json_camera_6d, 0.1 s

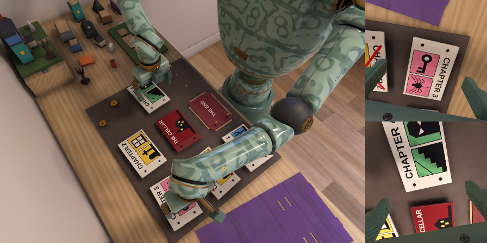R -99 -114 889, 0 51 86, 78 -54 32, 110. L 15 214 678, 0 50 87, -85 46 -26, 110. Base. Camera 823, 0 -51 -86
{"right": {"position": [-0.099, -0.114, 0.889], "rotation": [-0.630, -0.668, 0.396, 0.777, -0.543, 0.319], "gripper": 0.110}, "left": {"position": [0.015, 0.214, 0.678], "rotation": [0.532, 0.732, -0.425, -0.847, 0.462, -0.264], "gripper": 0.110}, "base": [0.000, 0.000, 0.000]}

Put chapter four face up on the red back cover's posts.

{"right": {"position": [-0.099, -0.105, 0.907], "rotation": [-0.629, -0.669, 0.395, 0.777, -0.543, 0.318], "gripper": 0.110}, "left": {"position": [0.015, 0.225, 0.697], "rotation": [0.532, 0.733, -0.425, -0.847, 0.461, -0.265], "gripper": 0.110}, "base": [0.000, 0.000, 0.000]}
